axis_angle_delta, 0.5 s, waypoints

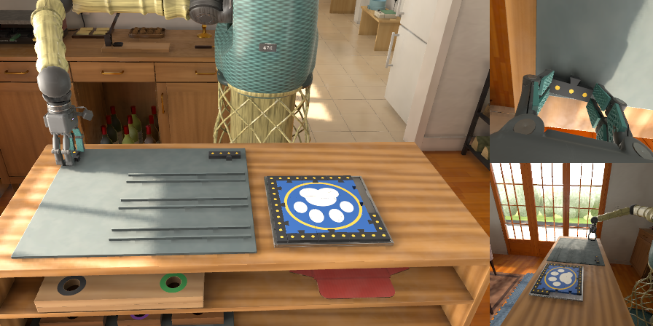R 567 -593 31, 0 0 -100, 100 -4 0, 70. Base. Camera 1680 -42 725, -85 -2 -53, -3 100 2

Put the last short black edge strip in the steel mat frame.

position: 0.2 1.2 3.6; rotation: 0.04 -0.02 1.00 4.9; gripper: 6.1
base: 0.0 0.0 0.0
